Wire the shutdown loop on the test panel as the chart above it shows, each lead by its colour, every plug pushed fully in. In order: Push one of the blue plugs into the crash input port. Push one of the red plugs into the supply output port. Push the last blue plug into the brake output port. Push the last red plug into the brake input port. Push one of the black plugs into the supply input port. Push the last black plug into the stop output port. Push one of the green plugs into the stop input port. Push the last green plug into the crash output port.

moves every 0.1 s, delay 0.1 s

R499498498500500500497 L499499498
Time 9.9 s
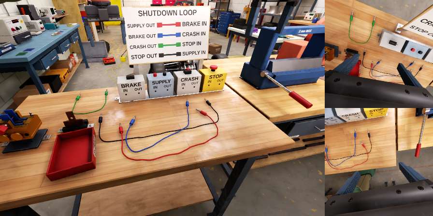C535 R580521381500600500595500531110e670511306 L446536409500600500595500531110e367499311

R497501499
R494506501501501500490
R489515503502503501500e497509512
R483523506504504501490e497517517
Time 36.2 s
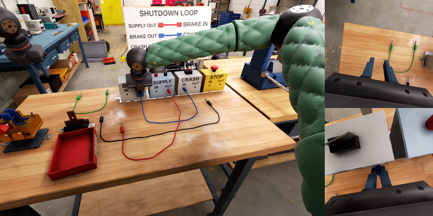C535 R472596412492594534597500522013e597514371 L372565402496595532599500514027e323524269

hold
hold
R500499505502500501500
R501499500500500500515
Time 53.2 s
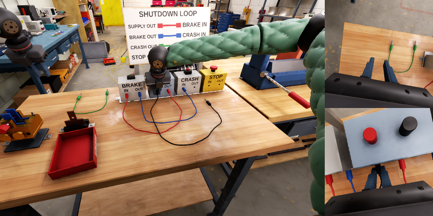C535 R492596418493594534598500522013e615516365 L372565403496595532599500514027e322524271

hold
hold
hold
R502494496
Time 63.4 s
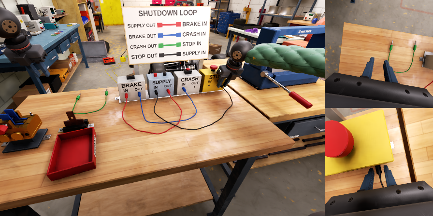C535 R581596437492594533598501522028e668538322 L372565402495595532599500514027e322524269

R499495498
R499491495
R496486489
R490483483
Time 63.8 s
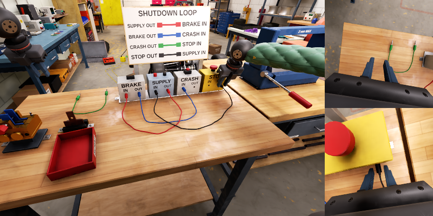C535 R581595436492594533598501522028e668538322 L372565402496595532599500514027e322524269

R480481477
R470482473
R461485474e489487514
R454490476e484483520
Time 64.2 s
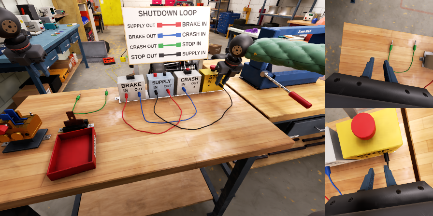C535 R573588427492594533598501522028e669537321 L372565402495595532599500514027e322524269

R450494480e478480526
R448496483500500500500e473479530
R446497485e469479533
R445497486e466479534
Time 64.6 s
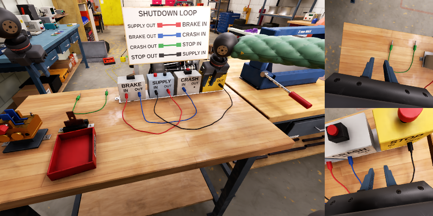C535 R552585419492594533598500522028e662530330 L372565402496595532599500514027e322524269

R446497486e463480534
R446497486e460481534
R447498487e459483533
R446498486e457483532
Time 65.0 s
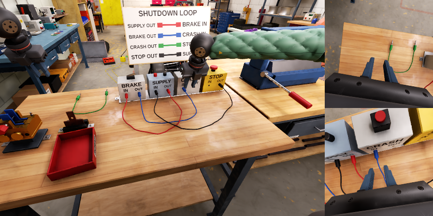C535 R529585413492594533598500522028e648521342 L372565402495595532599500514027e322524269

R445498486e453484532
R445497486e451485531
R446497486e450487529
R446497486501499500500e448488527
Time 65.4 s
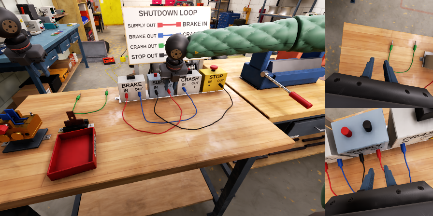C535 R506585408492594533598500522028e630513354 L372565402496595532599500514027e322524269

R447498487e447490525
R446498487e447490523
R447498487e446492521
R448498486e445495519
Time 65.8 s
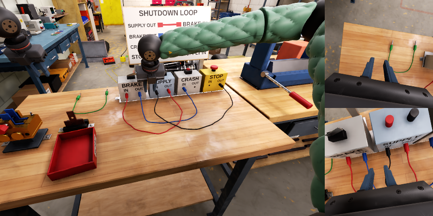C535 R482584403493594533597500523028e609507364 L372565402496595532599500514027e323523269

R447497487e444496517
R447498487e443498515
R448499491e444502514
R450501496e445504512
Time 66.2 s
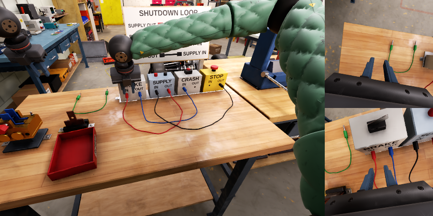C535 R456584397493594533597500523028e581503371 L372565402496595532599500514027e323523269

R452503505e447507510
R454507514e449512510
R461510526
R469511535501500501500
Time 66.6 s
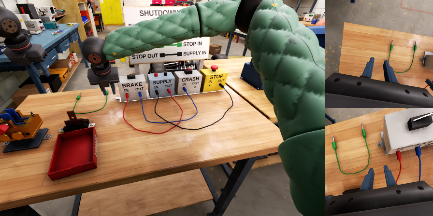C535 R438586399493594533597500523028e565504374 L373565402496595532599500514027e323523269

R478513543
R484512546
R488512546e474523506
R491511542
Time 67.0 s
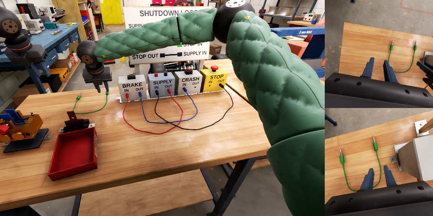C535 R426592416492594533597500522028e553512377 L373566402496595532599500514027e323523269

R495506528
R499502514
R502499505
R503498502
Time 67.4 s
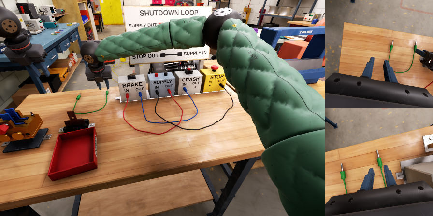C535 R423596429492594533597500523028e548516377 L373566402496595532599500514027e324523268

hold
hold
hold
hold
hold
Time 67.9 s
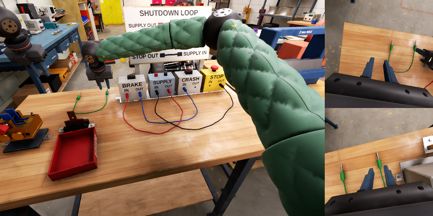C535 R423596430492594534597500523028e548516378 L373565402496595532599500514027e323523268

R503498499
hold
R503499500
hold
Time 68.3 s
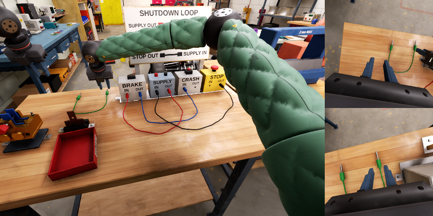C535 R424596430492594534597500523028e548516378 L373565402496595532599500514027e323523268

hold
R501501500
R500506501
R500512503
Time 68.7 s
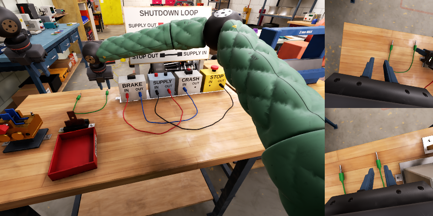C535 R424597430492594534597500522028e548517378 L373565402496595532599500514027e323523268

R500516505
R500516505
R500514503
R500510501500499500500
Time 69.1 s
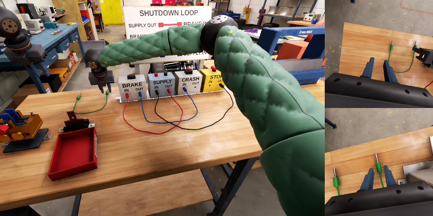C535 R423604432492594534597500522028e547521379 L373565402496595532599500514027e323523268

R501505500
R501501500500500500500
hold
hold
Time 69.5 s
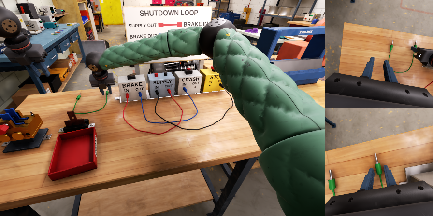C535 R423606433492594534597500523028e546523379 L373565402496595532599500514027e323523268

R501498499500500500472
hold
hold
hold
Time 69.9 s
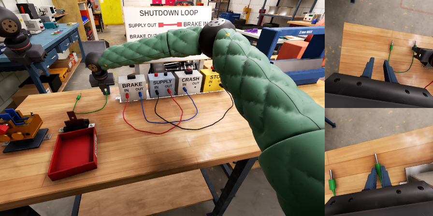C535 R423606433492594534597500523013e546523379 L373565402496595532599500514027e323523268

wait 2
R502496499 L504502501
R502493498 L506506504
R503487494 L510513507
R505480490 L513521511
